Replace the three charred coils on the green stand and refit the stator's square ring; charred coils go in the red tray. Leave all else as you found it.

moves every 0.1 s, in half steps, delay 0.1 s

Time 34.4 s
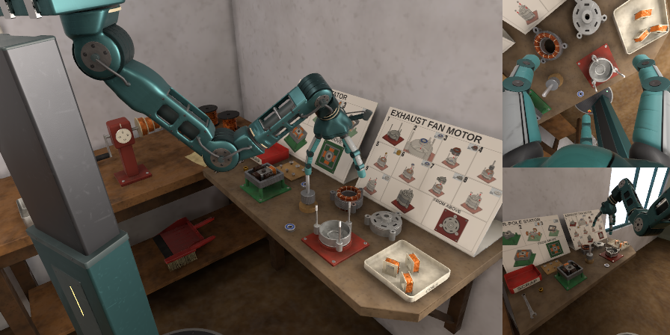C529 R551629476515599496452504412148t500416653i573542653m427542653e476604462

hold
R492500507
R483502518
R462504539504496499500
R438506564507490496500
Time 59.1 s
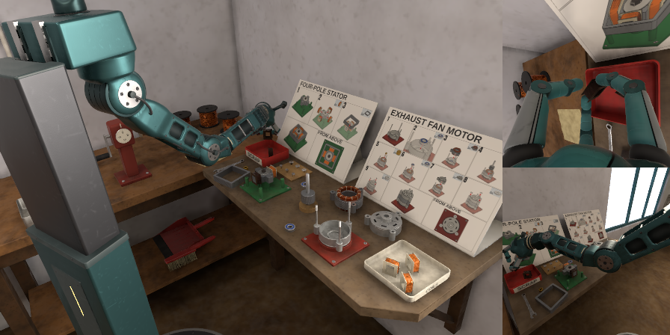C529 R505659610514575565484566427029t500485647i523513652m476514652e455625507

R502520499t500498501
R502508499499502498500t500500501i483490492m517490492
Rt500501500
hold
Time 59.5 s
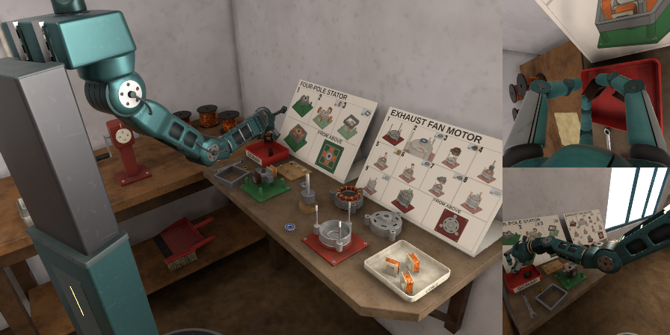C529 R506662610515575565483567427029t500485648i523513652m476514652e455625507

Rt500500499i484491493m516491493
R500504500t500499500i485491493m515491493
R500514500
R498528501i483490492m517490492
R498540501t500501500
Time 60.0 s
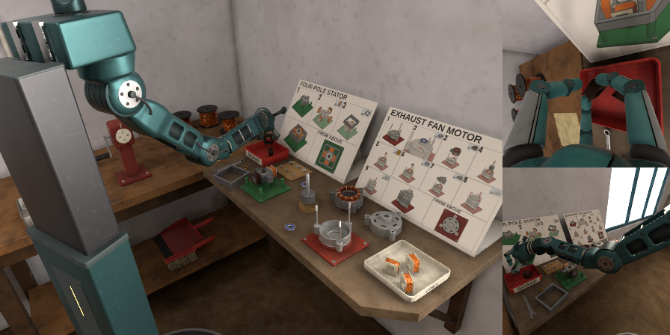C529 R506664610515575565483567427030t500484648i523513652m476514652e455625507

R500544500
R502536499
R502524499
R499514498t500499500i484491492m516491493
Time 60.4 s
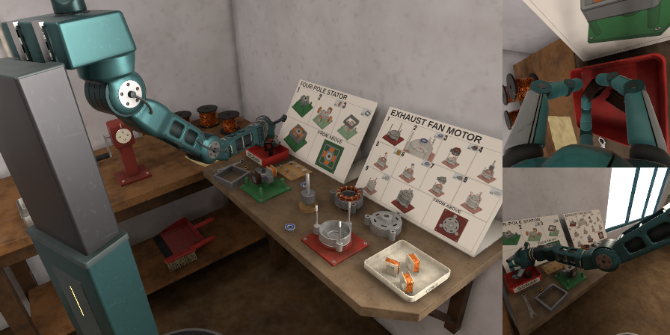C529 R506672610515575565483567427029t500485648i523513652m476514652e456623508

R499508498i485491493
Rt500498500m515491493
Rt500499500i484491493m516491493
Rt500501500i482490492m518490492
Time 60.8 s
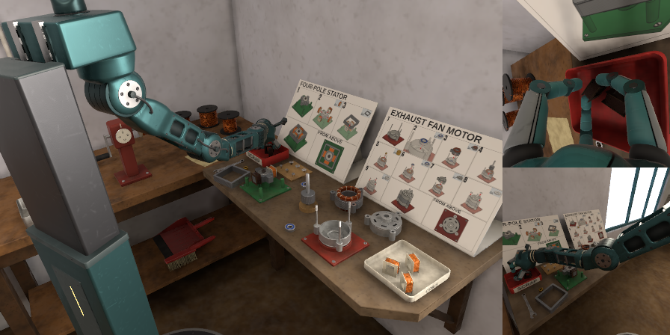C529 R505673610515575565483567427030t500484648i523513652m476514652e456623509

Rt500504499i480488490m520488490
Rt500503499i481489491m519489491
R500498500t500495502i488493495m512493495
R500496500t500486505i499499499m502499499
R500496500t500484505i504502500m497502500
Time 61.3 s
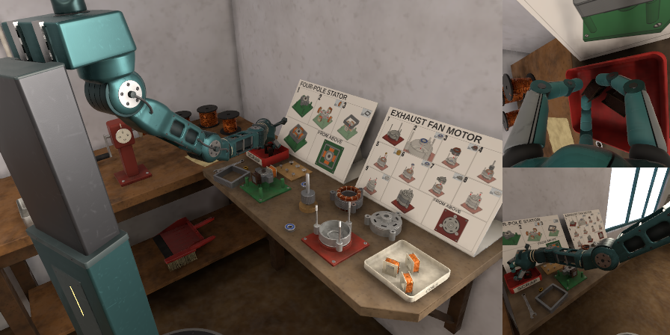C529 R506673610515575565483567427034t500480650i524514652m476514652e456623508

R498492501
R498482501t500495501i503502500m498501500
R499468498501498497500i501501500
R498452488498494492500
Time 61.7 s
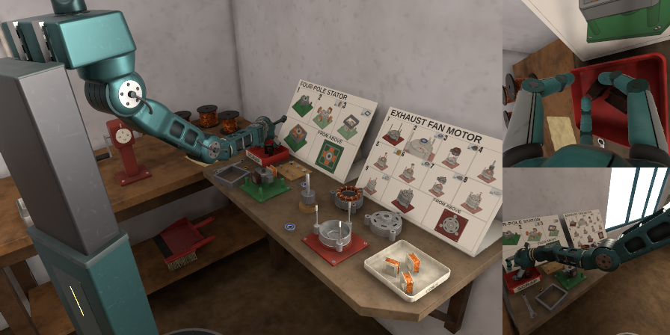C529 R505670610515575565484567427045t500470652i527516652m473515652e456623508

R495442472493488483500
R489440447488482475500
R485450421482476464500
R483462400477470455500
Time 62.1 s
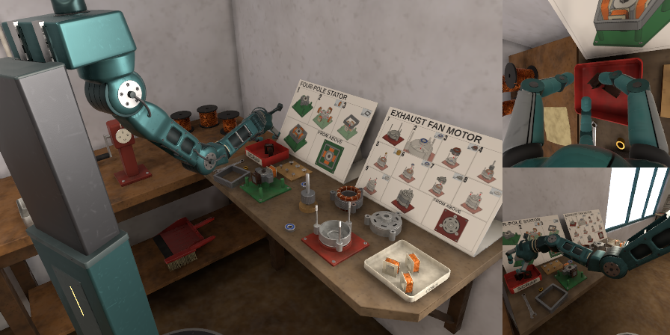C529 R504659602520576562501563422046t500469653i527516652m473516652e453629502

R481474388471464448500
R478488385466458446500
R478496385464456444500
R479500387460456446500
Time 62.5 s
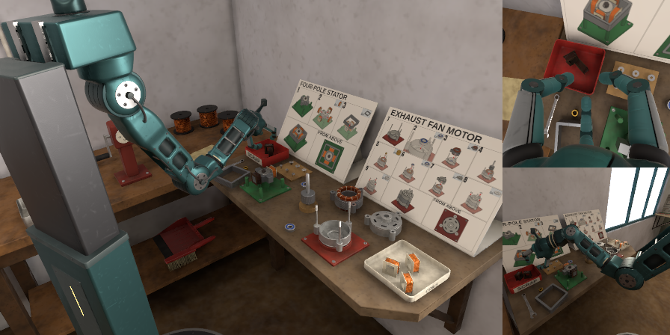C529 R500654578534578553542538417046t500469653i527516652m473516652e446638489

R478502385457456449500
R478504383455458451500
R479508387459462456500
R481512399464468465500
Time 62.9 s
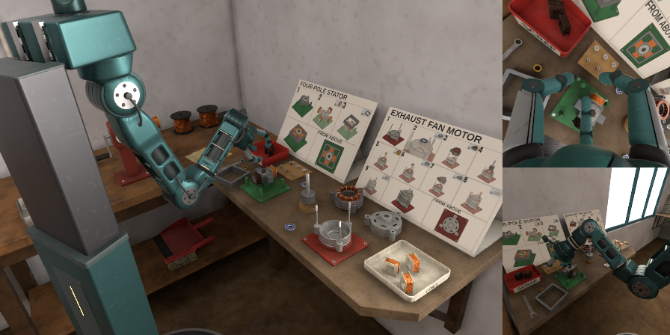C529 R496654553549576542571492430046t500469653i527516652m473516652e440643479

R485518419471476476500
R489526445481484485500
R492532469487490492500
R498536488492494496500
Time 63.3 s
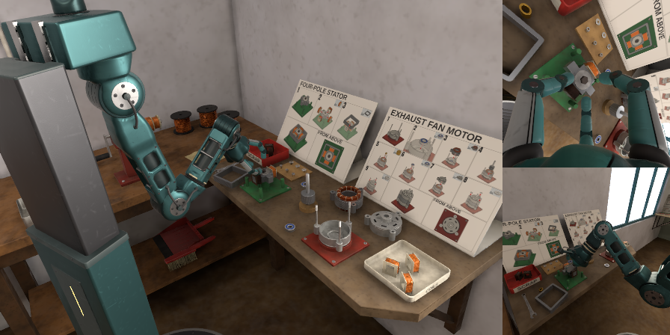C529 R493658537556574537577469445046t500469653i527516652m473516652e433646471

R499534498
R500526500499500498500
R500516500
R500506500500500500500
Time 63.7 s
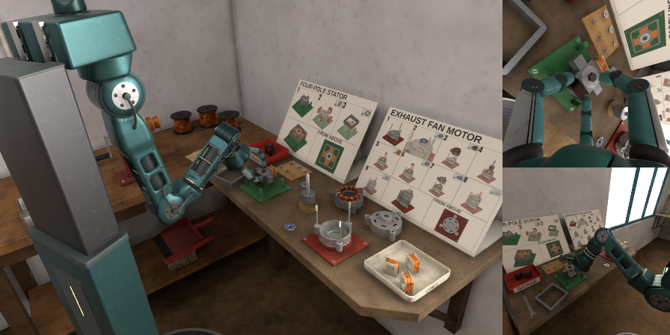C529 R493664536557574536578466447046t500469653i527516652m473516652e430646469

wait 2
Rt500502500i499499500m501500500
Rt500505500i496498500m504498500
Rt500505500
Rt500500499i496498500m504498500
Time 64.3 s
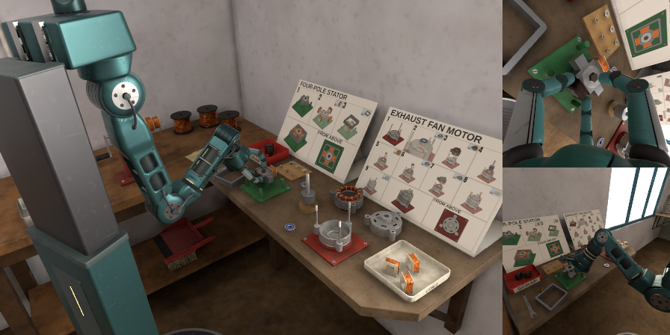C529 R493665536556574536578467447042t500471653i525515652m475515652e430646468

R500500500t500504499i497498499m504498499
Rt500514495i486492494m515492494
Rt500522491i478487488m524486487
Rt500518492i484491491m521488489
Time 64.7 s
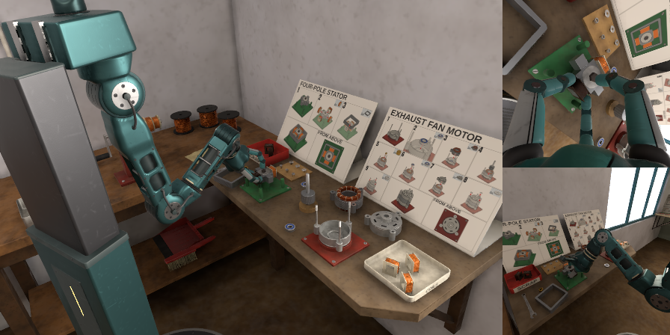C529 R493665536556574536578467447032t500473652i515509649m476514652e430646468

Rt500510496i501501501m512493495
R492500494t500506498i512507507m508496497
R482498489i512507506m507496497
R471498482t500506498i507504503m506496497
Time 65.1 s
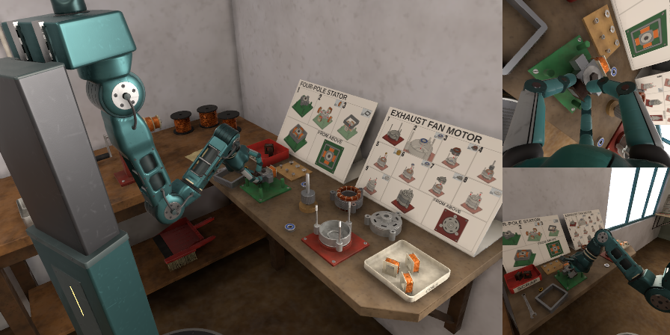C529 R492665536556574536578467447030t500473652i513508648m476514652e428647467

R468496479
R474482483t500507498i500500499m508495497
R487462492t500508497i498499499
R497450503m510494496
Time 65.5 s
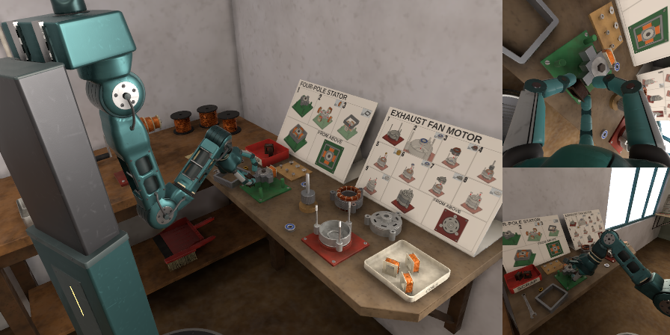C529 R486662532557574536578466447033t500473652i517510649m476514652e425647465

R502446514
R508458544
R514472577
R519488607
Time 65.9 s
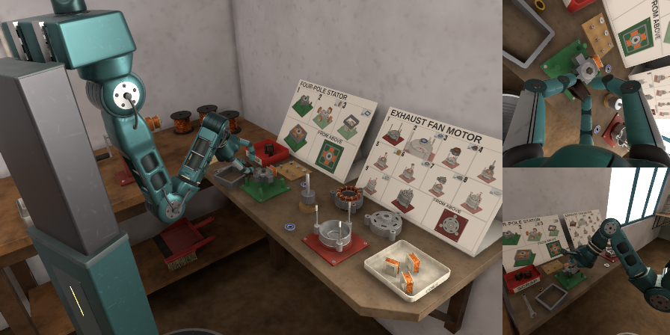C529 R487653536556574536578467447032t500473652i515509649m476514652e431646471

R522496621t500508497i499499500m511494496
R521500627t500510497i497498499m513493495
R521498627t500512495i495497497m515491493
R521498626502500499500t500513495i494497497m517490493
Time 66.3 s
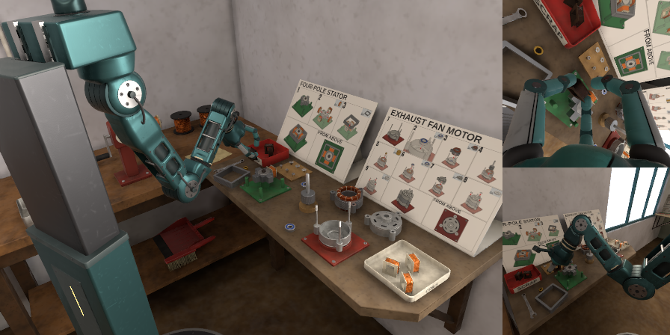C529 R492652564557575535578466447030t500473652i514508648m476514652e442638492

R523500625t500514494i495497497m518490491
R523500625t500515494i496497498m520489491
R521502619i498499499m518490491
R516510596t500514495m518490492
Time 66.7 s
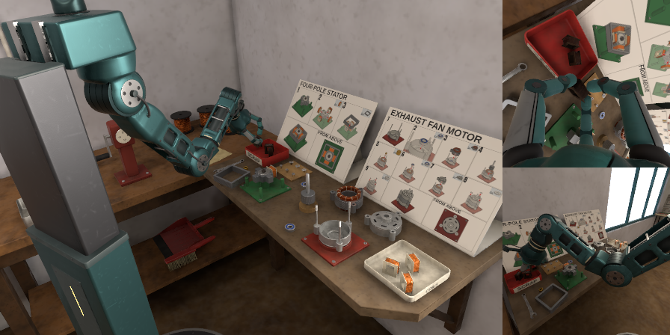C529 R497652590557574535577466446025t500474652i508504645m476514652e448626510

R512518565t500513495i502501501m517491493
R506532534502500499500m516491493
R503542510t500512496i503502502m515492494
R502540499
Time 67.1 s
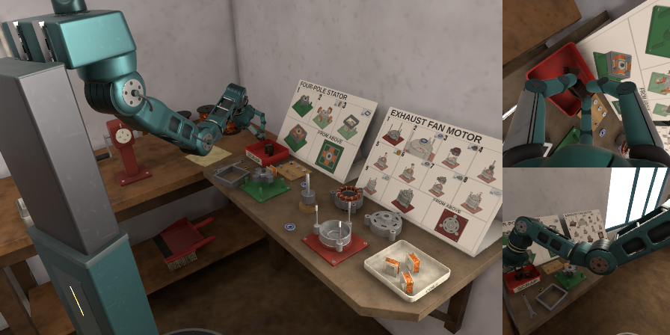C529 R499657602557574535577466446026t500473652i509505645m476514652e449621515

R501526497t500511496i503502501m514493494
R502514499t500506498i506504503m509496497
Rt500504499i508505504m506497498
Rt500505498m507497498
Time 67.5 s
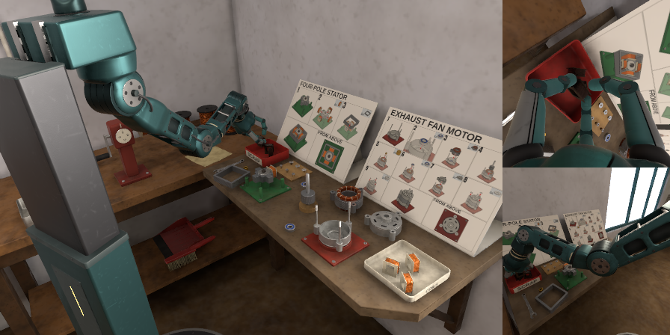C529 R499662602557574535577466446031t500473653i514508648m476514652e449622514

Ri503502501
R499500498t500506498i500500499
R499510498t500507498i498499499m509496497
R499522498m509495496
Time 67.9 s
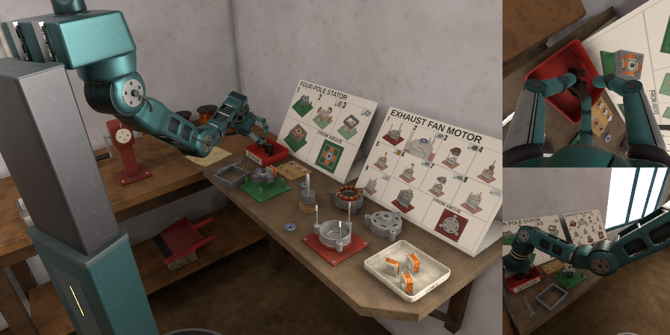C529 R499661602557574535577466446034t500473652i518510650m476514652e449622514

R500536500m510495496
R500544500m509495497
R500540500m509496497
R500530500m508496497
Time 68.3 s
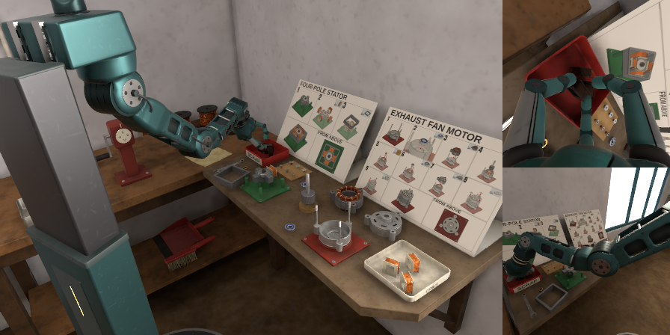C529 R499668602557574535577466446033t500472653i516509649m476514652e449622514

R500518500
R500510500
hold
R500502500m508496497
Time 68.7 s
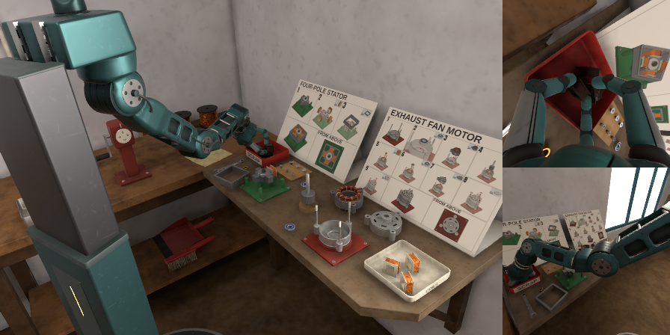C529 R499673602557574535577466446033t500473653i516509649m476514652e449622514

Rm508496497
Rm508496497
Rt500506498m507497498
R500500500t500502499m503499499
R500498500t500499500m499500500
R500496500t500499500i501501500
R500496500t500499500i502501500m499501500
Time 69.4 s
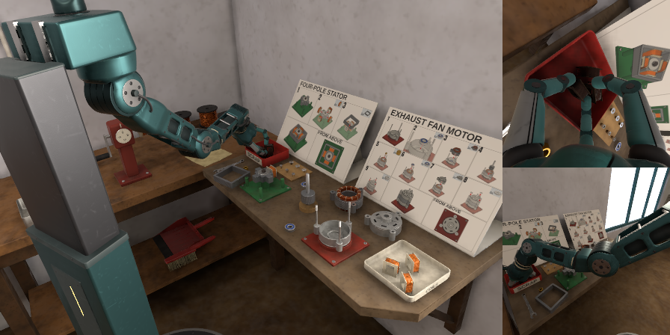C529 R499673602557574535577466446035t500471653i517510649m474515652e449622514

R500490500t500498500i503502500m498501500
R500480500
R503466495500502500500i502501501
R507452489i505503502m501500500
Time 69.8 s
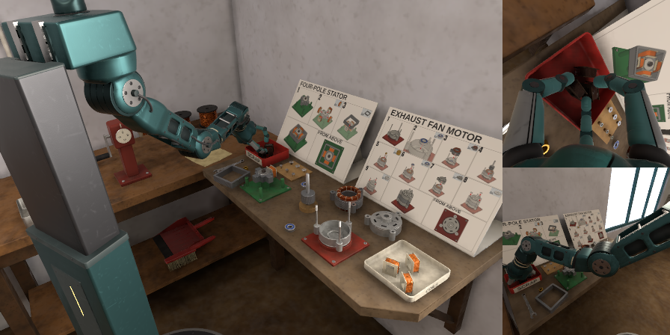C529 R499669602557574535577466446040t500469653i519511649m473516652e449622514

R520446471501506502500i506503502
R532448450501510502500i505503502
R543448432498514501500i504502501
R549444424498516501500i502501501
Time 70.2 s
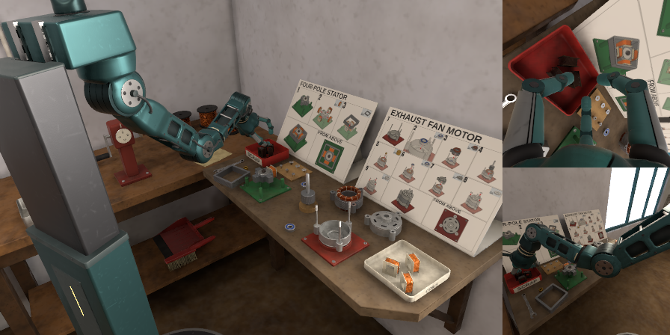C529 R505658592559575532574467441044t500469653i525515652m474515652e451625509

R552442420500516500500
R551444421499516498500m499500500
R544452434499514498500i501500500
R534462449498510501500
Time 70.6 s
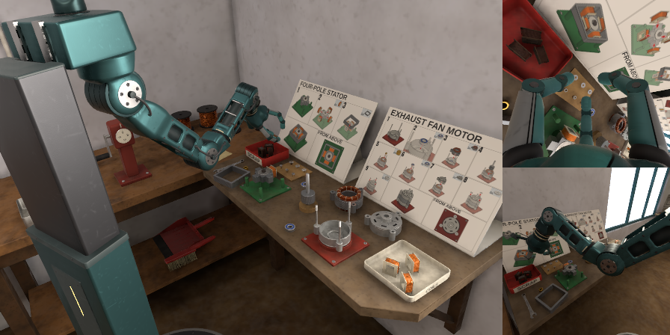C529 R515646576562574526567467433045t500469653i526515652m473515652e455627503

R525474465498506501500
R516484478
R507492489
hold
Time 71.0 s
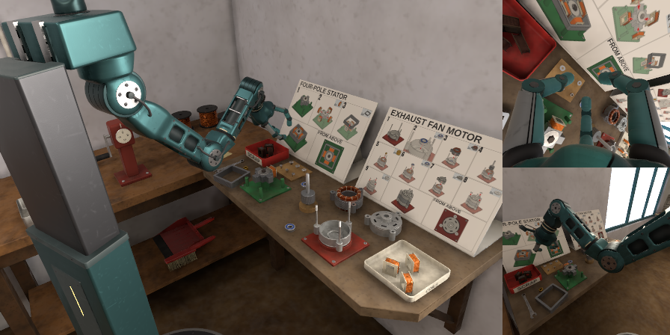C529 R519642570562575523565467432045t500469653i527515652m473516652e457627502

R500500500
hold
R500500500
B501500496
B502500486
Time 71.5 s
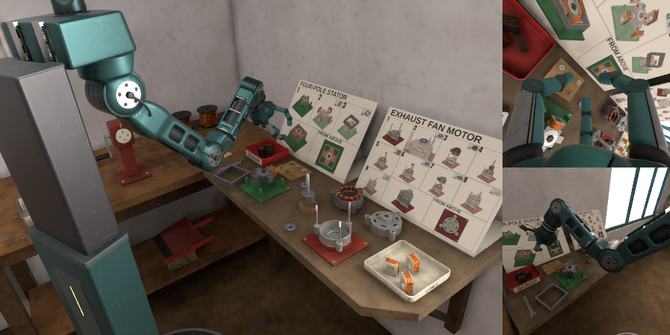C529 R519642570562575523565467432045t500469653i527515652m473516652e457627502

B503500473
R502500499 B505500462
R504500499 B506500451
B508500442
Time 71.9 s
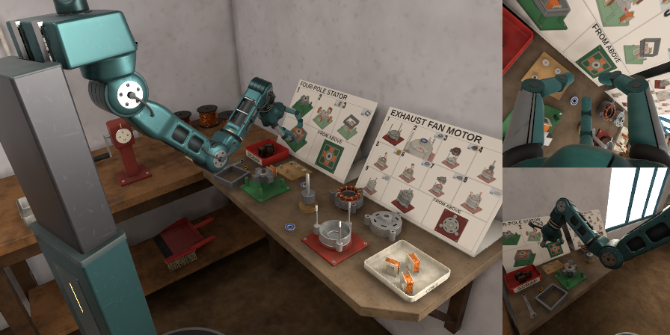C529 R533642560565575517558467426045t500469653i527515652m473516652e464627498

R501500497 B509499434
R501500497 B510499428
B510499423
B510499421
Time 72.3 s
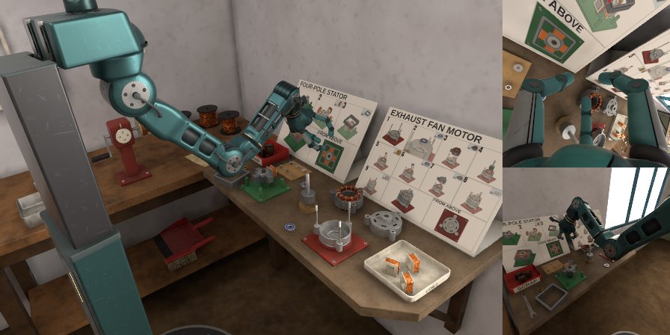C529 R557642534566575503541467415045t500469653i527515652m473516652e477627489

B510499420
B510499421
B510499423
R500500500 B510499427
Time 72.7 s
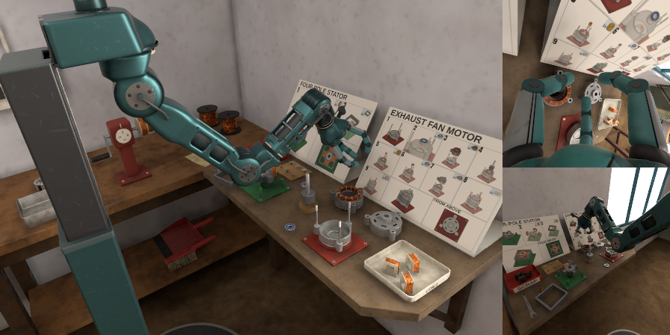C529 R575642505566575489523467409045t500469653i527515652m473516652e486627479

B509499433
B508499441
B507500451
B505500461
